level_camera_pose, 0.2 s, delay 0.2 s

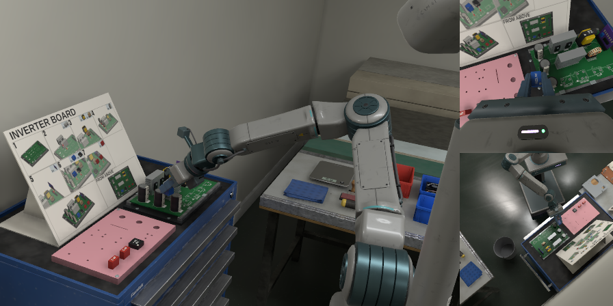R -105 637 1285, -55 73 40, 59 0 81, 20. Camera 723, 4 38 93, 100 -9 0
R474659571445573540559500581020

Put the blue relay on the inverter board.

R476659576460573555581500559000
